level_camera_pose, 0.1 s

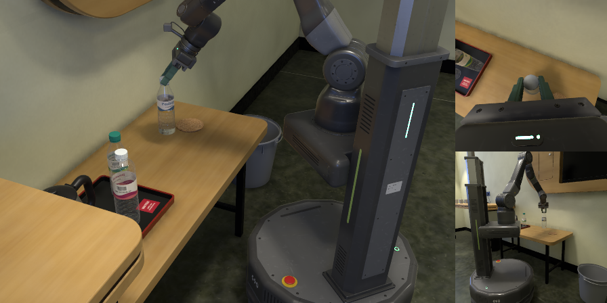R -190 665 1494, -59 80 -6, -10 0 100, 30. Camera 1408, 1 53 85, 100 -2 0
R453666623441580494490500600030

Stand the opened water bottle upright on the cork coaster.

R460666635440580500500499600001
